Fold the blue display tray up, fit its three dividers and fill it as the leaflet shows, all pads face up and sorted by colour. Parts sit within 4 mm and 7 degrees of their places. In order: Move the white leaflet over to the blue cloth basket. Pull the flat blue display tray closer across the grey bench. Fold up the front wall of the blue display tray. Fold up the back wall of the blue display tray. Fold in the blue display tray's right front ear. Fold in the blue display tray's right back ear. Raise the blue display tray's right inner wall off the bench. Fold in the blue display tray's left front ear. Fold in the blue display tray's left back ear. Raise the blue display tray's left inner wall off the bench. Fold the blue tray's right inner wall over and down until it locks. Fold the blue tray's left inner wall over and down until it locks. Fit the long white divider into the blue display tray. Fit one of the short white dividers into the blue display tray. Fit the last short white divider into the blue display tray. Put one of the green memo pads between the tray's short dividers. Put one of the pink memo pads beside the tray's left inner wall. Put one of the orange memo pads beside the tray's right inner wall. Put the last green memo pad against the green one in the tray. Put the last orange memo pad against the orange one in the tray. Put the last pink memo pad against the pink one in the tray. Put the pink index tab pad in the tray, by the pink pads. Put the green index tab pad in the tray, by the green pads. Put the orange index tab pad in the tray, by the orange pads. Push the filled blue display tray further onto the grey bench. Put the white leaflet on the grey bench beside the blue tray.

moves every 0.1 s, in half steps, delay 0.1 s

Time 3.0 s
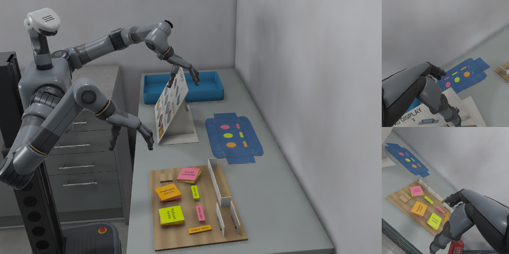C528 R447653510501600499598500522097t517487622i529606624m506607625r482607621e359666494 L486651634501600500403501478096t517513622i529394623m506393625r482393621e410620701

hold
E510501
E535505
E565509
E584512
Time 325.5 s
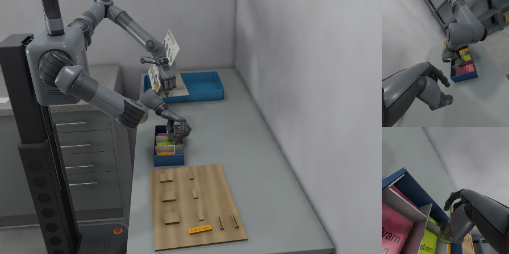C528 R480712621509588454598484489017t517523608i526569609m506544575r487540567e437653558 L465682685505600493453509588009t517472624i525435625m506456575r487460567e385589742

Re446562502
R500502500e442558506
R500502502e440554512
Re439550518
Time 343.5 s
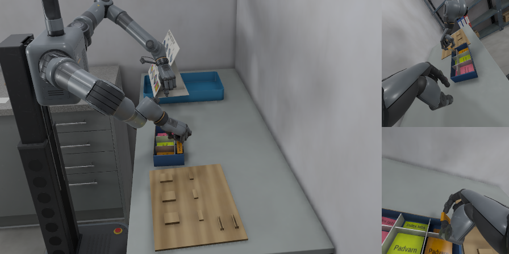C528 R481704602504594534598503482008t516528608i525561609m506544568r487542560e432615514 L464682685505600493453509588009t517472624i525435625m506456575r487460567e385589742

R500532498
R500530498
R500526498
R500516496
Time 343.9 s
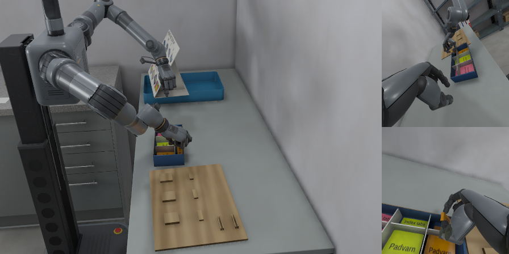C528 R481710602504594534598503482008t516528608i525561609m506544568r487542560e433619515 L464682685505600493453509588009t517472624i525435625m506456575r487460567e385589742

R500510494
R500510494
R500508496
hold
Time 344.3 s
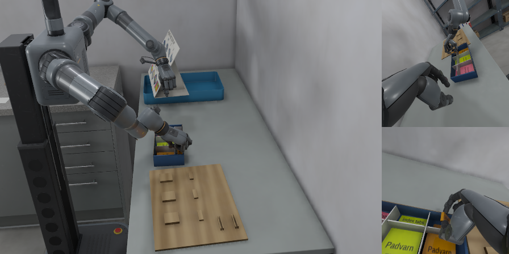C528 R481712601504594534598503482008t516528608i525561609m506544568r487542560e433620515 L464682685505600493453509588009t517472624i525435625m506456575r487460567e385589742

R500500500
hold
hold
hold
hold
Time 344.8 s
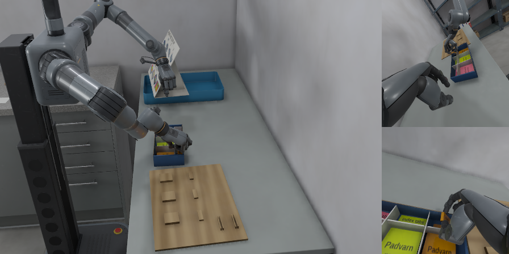C528 R481712601504594534598503482008t516528608i525561609m506544568r487542560e433620515 L464682685505600493453509588009t517472624i525435625m506456575r487460567e385589742

hold
R498498500
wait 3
R500502498
R500504498
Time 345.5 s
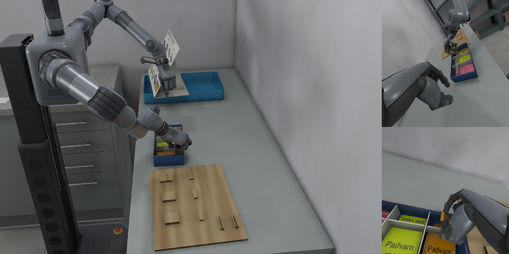C528 R481712601504594534598503482008t516528608i525561609m506544568r487542560e432620515 L464682685505600493453509588009t517472624i525435625m506456575r487460567e385589742

hold
hold
R500500498i500497499
Rt500501500i500499500
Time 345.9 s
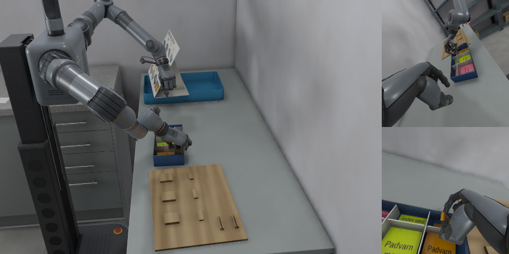C528 R481713600504594534598503482008t517528608i525561609m506544568r487542560e432620515 L464682685505600493453509588009t517472624i525435625m506456575r487460567e385589742

Rt500499500i500501500
Ri500501500
Rt500498500i500502499
Rt500497500i500502499
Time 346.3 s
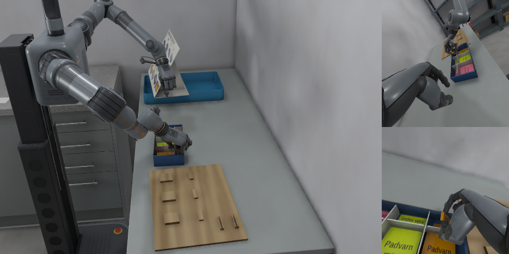C528 R481713600504594534598503482010t517527608i525562610m506544568r487542560e432620515 L464682685505600493453509588009t517472624i525435625m506456575r487460567e385589742

Rt500494500i500506500m500500501r500500501
Rt501496500i501506500m500500503r500499503
Rt501499500m500500505r500499504
Rr500499504
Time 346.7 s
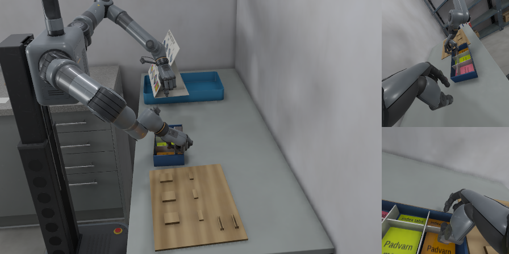C528 R481713600504594534598503482018t517522608i526568609m506544570r487541562e432620515 L464682685505600493453509588009t517472624i525435625m506456575r487460567e385589742

Rm500500503r500499503
hold
Rr500500501
hold
Rm500500501
R500498500
R500476500
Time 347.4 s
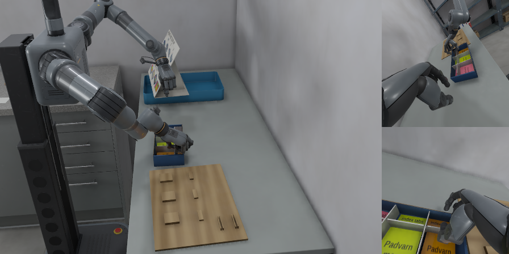C528 R481713600504594534598503482017t517523608i526569609m506544575r487540566e432620515 L464682685505600493453509588009t517472624i525435625m506456575r487460567e385589742

R500448500e498462490
R500436500
R500438500
R500460502
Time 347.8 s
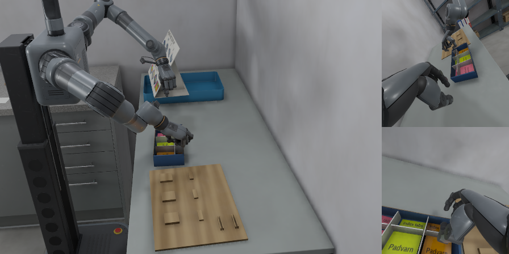C528 R481702600504594534598502482017t517523608i526569609m506544575r487540566e431612512 L464682685505600493453509588009t517472624i525435625m506456575r487460567e385589742

R500486502
R500498500
hold
hold
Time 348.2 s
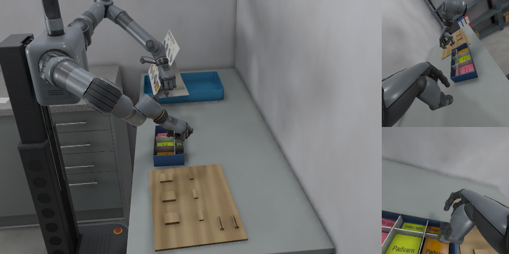C528 R481698600504594534598503482017t517523608i526569609m506544575r487540566e431611512 L465682685505600493453509588009t517472624i525435625m506456575r487460567e385589742

Rt510505502i501509504m500500504r500500501
Rt533522502i502528509m500506525r500498513
Rt546541492i505553501m500546549r499521544
Rt539556476i506557488m500598529r495571548
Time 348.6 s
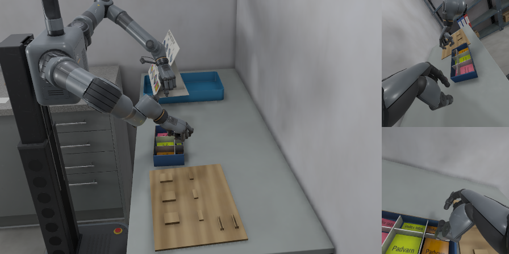C528 R481698600504594534598503482016t539534611i528588617m506545592r487538575e431611512 L464682685505600493453509588009t517472624i525435625m506456575r487460567e385589742

Rt510560465i505543480m500601498r491600517
Rt492543472i502518488m500564476
Rt487522486i501509492r496537481
Rr499511491
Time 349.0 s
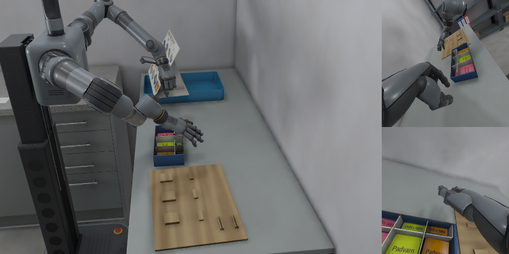C528 R481698600504594534598503482030t563599576i533639600m506650605r479635605e431611512 L464682685505600493453509588009t517472624i525435625m506456575r487460567e385589742

R498500500500498502500t497503499m500502498r499505495
R484490502494492516500t498502499m500501499r500504496
R466480505487482532500
R456484507483476541500e521434525
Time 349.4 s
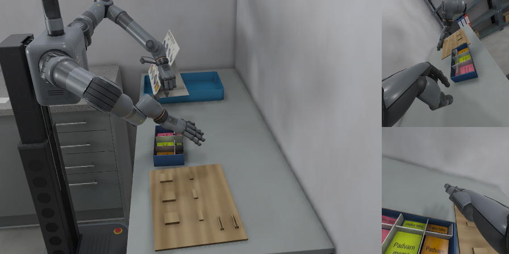C528 R479697600494595531598510486029t559603574i533643597m506653602r478643598e432606513 L465682685505600493453509588009t517472624i525435625m506456575r487460567e385589742

R452492509481476543500e527440535
R452498509479476543500
R452502509477476543500t501499500
R454504507477476541500
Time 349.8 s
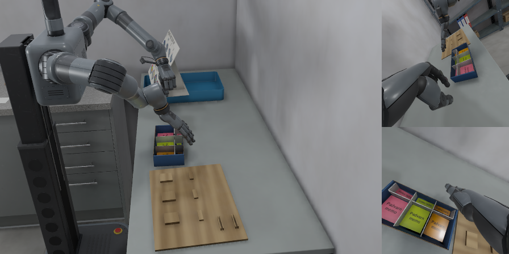C528 R467696602460591514592540500029t558603574i533643597m506653602r478644597e438595521 L464682685505600493453509588009t517472624i525435625m506456575r487460567e385589742

R454504509479476539500t499500500
R470502507485484524500t499500500
R490500502
R498500500498500502500
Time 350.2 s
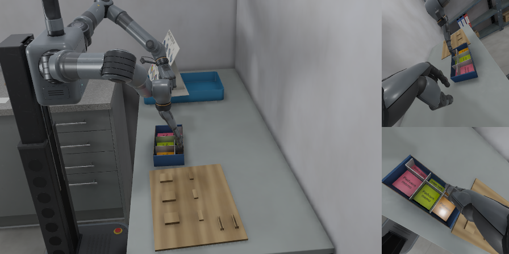C528 R459696603441580496580560505029t558603574i533643597m506653602r478644597e443594529 L465682686505600493453509588009t517472624i525435625m506456575r487460567e385589742

hold
hold
R500516500
R500530500
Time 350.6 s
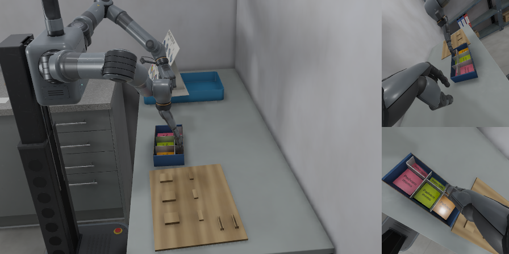C528 R459697603440580496580560505029t557603574i533643597m506653602r478644597e443595529 L464682685505600493453509588009t517472624i525435625m506456575r487460567e385589742

R498534498
R498534498e506514506
R498534500e508514512
R500532500
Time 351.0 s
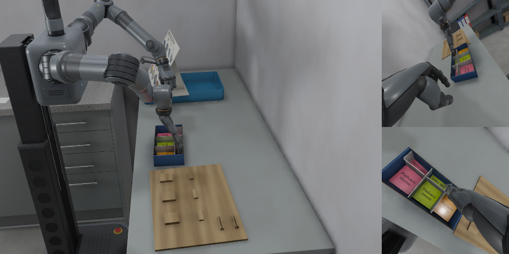C528 R458704602440580496580560505029t557603574i533643597m506653602r478644597e445599531 L465682685505600493453509588009t517472624i525435625m506456575r487460567e385589742

R500522500
R500512500
R500506500
R500506498
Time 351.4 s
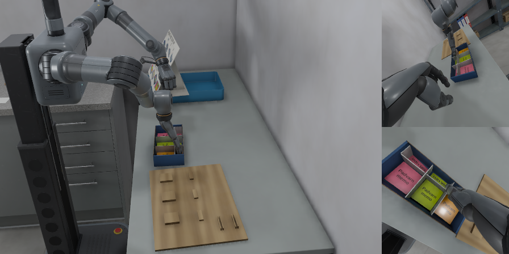C528 R459709603440580496580560505029t557603574i533643597m506653602r478644597e445601532 L465682685505600493453509588009t517472624i525435625m506456575r487460567e385589742

hold
R498502500
hold
hold
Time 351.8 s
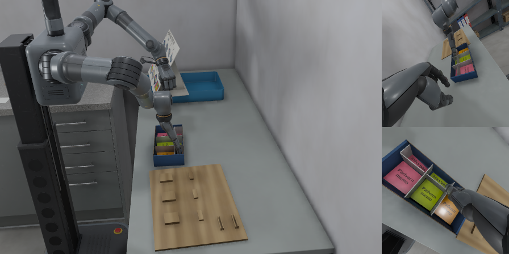C528 R458709602440580496580560505029t557603574i533643597m506653601r478644597e446601532 L464682685505600493453509588009t517472624i525435625m506456575r487460567e385589742

R498500498
R496502496
R496502494
R496500494
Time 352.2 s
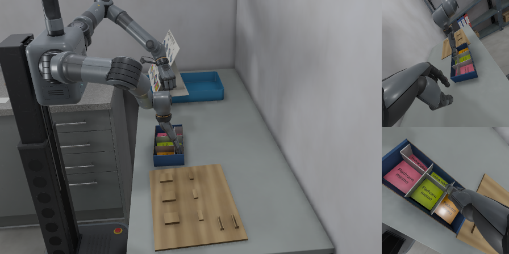C528 R458709602440580496580560505029t557603574i533643597m506654601r478644597e445601531 L464682685505600493453509588009t517472624i525435625m506456575r487460567e385589742

R496500496
hold
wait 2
R500498500m500499501
R500496500
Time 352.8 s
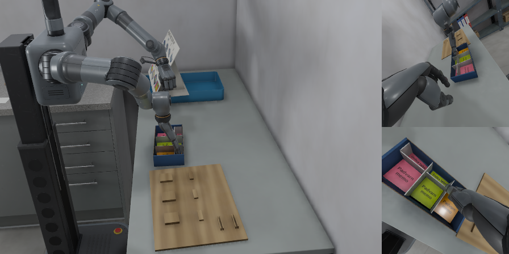C528 R457709601440580496580560505029t557603574i533643597m506654601r478644597e445601531 L464682685505600493453509588009t517472624i525435625m506456575r487460567e385589742

R500494500m500498501
R500494500m500499500
R500490500m500501499
R500484500
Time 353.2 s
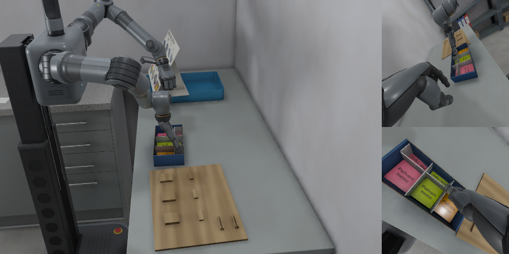C528 R457708601440580496580560505028t557603574i533643597m506652602r478644597e445600531 L464682685505600493453509588009t517472624i525435625m506456575r487460567e385589742

R500470500
R500456500
R500448500
R500450500
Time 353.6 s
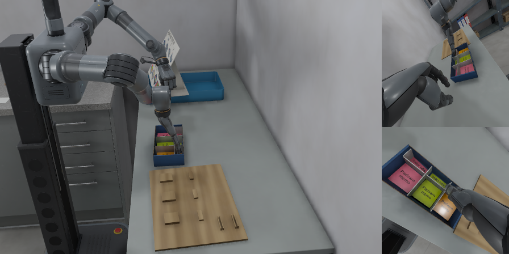C528 R458700601440580496580560505029t557603574i533643597m506653601r478644597e443595528 L465682685505600493453509588009t517472624i525435625m506456575r487460567e385589742

R500470500e494478496
hold
R500500500
hold
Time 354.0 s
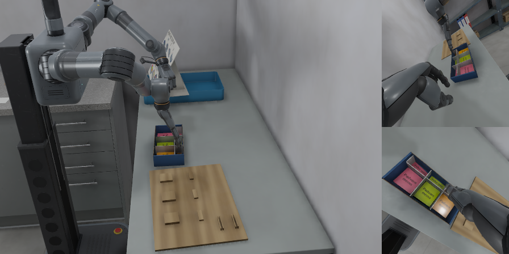C528 R457695601440580496580560505029t557603574i533643597m506653601r478644597e442593528 L464682685505600493453509588009t517472624i525435625m506456575r487460567e385589742

hold
hold
R499492546
R499490590
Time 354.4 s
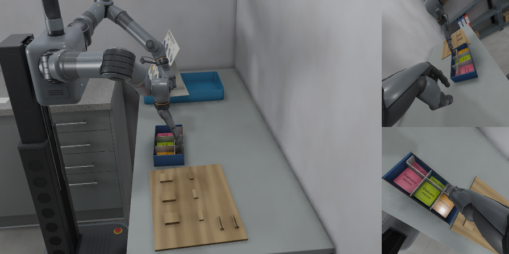C528 R458694605440580496580560505029t557603574i533643597m506653601r478644597e443593530 L464682685505600493453509588009t517472624i525435625m506456575r487460567e385589742

R497504602e538512579
R499518590
R500514554
R498504514
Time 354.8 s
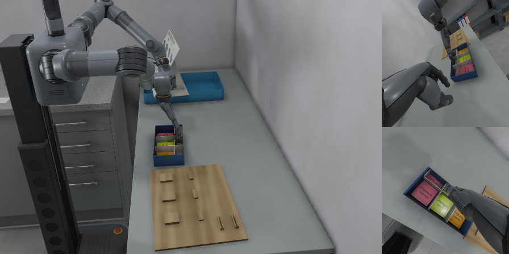C528 R457696624440580495579561504029t557603574i533643597m506653601r478644597e450597545 L465683686505600493453509588009t517472624i525435625m506456575r487460567e385589742

hold
hold
hold
hold
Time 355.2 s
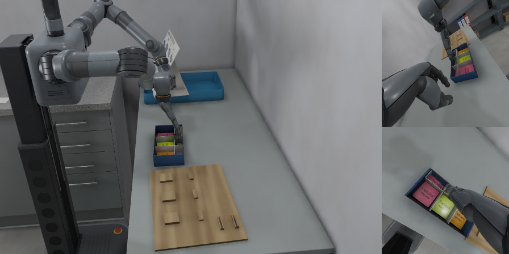C528 R457696623440580496580560505029t557603574i533643597m506653601r478644597e450597545 L464682685505600493453509588009t517472624i525435625m506456575r487460567e385589742

hold
R500500502
R500500500
hold
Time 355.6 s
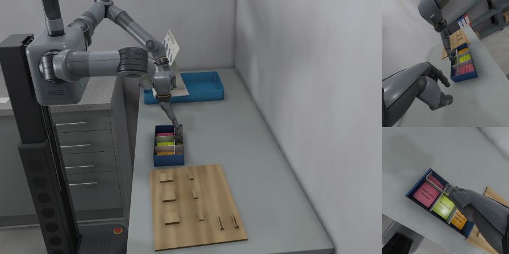C528 R457696623440580496580560505029t557603574i533643597m506653601r478644597e450597545 L464682685505600493453509588009t517472624i525435625m506456575r487460567e385589742

hold
hold
R500516500
R500530500
